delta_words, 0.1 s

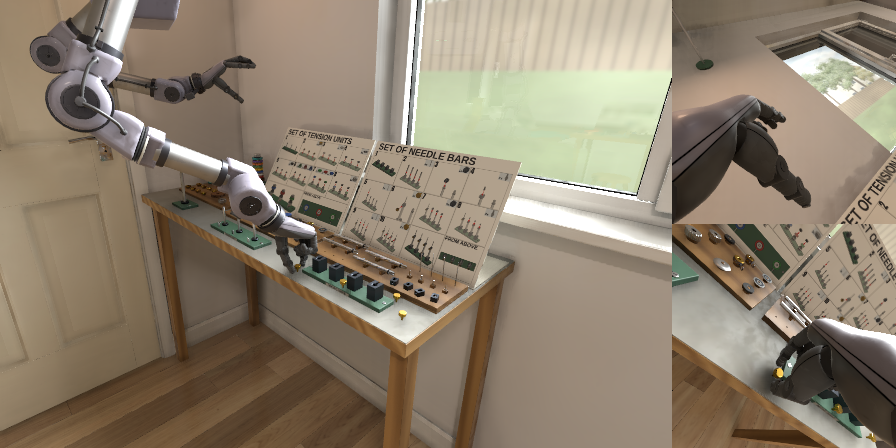R -84 413 817, 13 99 -4, 70 -6 71, 11, tips 15 28 125, 22 64 125, 5 44 75, -11 40 66, -27 38 59. L -294 18 1339, 89 37 26, -39 92 4, 96, tips 15 12 123, 26 -105 124, 5 -106 125, -16 -106 122, -40 -102 103. Base. Camera 434, 0 35 94, 100 -1 0

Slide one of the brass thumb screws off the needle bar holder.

R right 0 close 7t500504500i500496500m500500500r500499500l500500500 L right 0 tipaway 0i500500500m500500500
